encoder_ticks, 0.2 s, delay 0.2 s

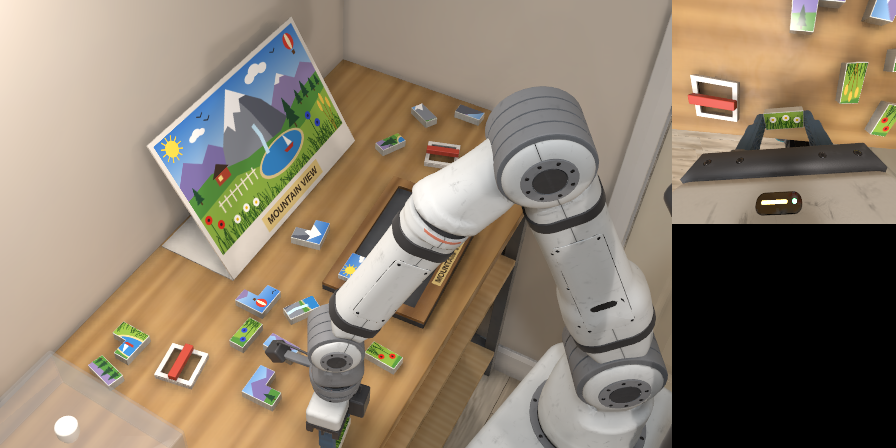R joints -43 18 134 0 27 21, 328 249 37, 0 0 -100, 37 -93 0, 54. Torso joints 493. Base. Camera -88 724 1136, 45 -52 -73, -75 -66 0
1561,2254,3578,2052,2358,2283,54,493,0,0,2048

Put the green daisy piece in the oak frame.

1643,2150,3588,2052,2457,2218,49,493,0,0,2048
